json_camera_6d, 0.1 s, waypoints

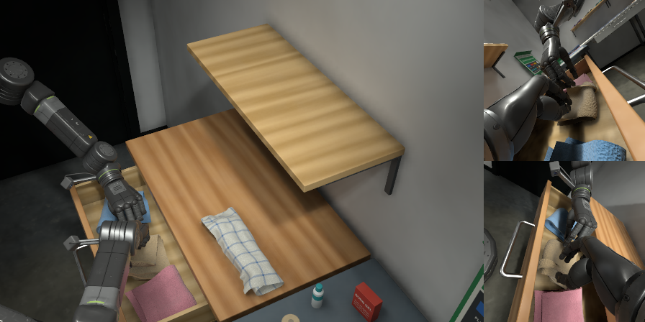R -268 226 1268, 1 73 68, -11 -68 73, 28, tips 15 25 124, 23 68 125, 6 69 125, -10 40 66, -22 39 60. L -279 185 1342, 32 93 20, -44 -4 90, 0, tips 15 -41 124, 24 -51 125, 6 -50 125, -10 -41 61, -21 -40 55. Base. Camera 1771, -1 -73 -68
{"right": {"position": [-0.268, 0.226, 1.268], "rotation": [-0.994, 0.076, -0.074, -0.106, -0.678, 0.728], "gripper": 0.028, "thumb": [0.015, 0.025, 0.124], "index": [0.023, 0.068, 0.125], "middle": [0.006, 0.069, 0.125], "ring": [-0.010, 0.040, 0.066], "little": [-0.022, 0.039, 0.060]}, "left": {"position": [-0.279, 0.185, 1.342], "rotation": [-0.841, 0.371, -0.393, -0.438, -0.041, 0.898], "gripper": 0.000, "thumb": [0.015, -0.041, 0.124], "index": [0.024, -0.051, 0.125], "middle": [0.006, -0.050, 0.125], "ring": [-0.010, -0.041, 0.061], "little": [-0.021, -0.040, 0.055]}, "base": [0.000, 0.000, 0.000]}

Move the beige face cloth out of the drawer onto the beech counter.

{"right": {"position": [-0.269, 0.228, 1.270], "rotation": [-0.994, 0.086, -0.074, -0.112, -0.670, 0.734], "gripper": 0.028, "thumb": [0.015, 0.025, 0.124], "index": [0.023, 0.068, 0.125], "middle": [0.006, 0.069, 0.125], "ring": [-0.010, 0.040, 0.066], "little": [-0.021, 0.039, 0.059]}, "left": {"position": [-0.279, 0.185, 1.343], "rotation": [-0.841, 0.371, -0.394, -0.438, -0.041, 0.898], "gripper": 0.000, "thumb": [0.015, -0.045, 0.123], "index": [0.023, -0.048, 0.125], "middle": [0.006, -0.049, 0.124], "ring": [-0.010, -0.040, 0.061], "little": [-0.021, -0.040, 0.055]}, "base": [0.000, 0.000, 0.000]}
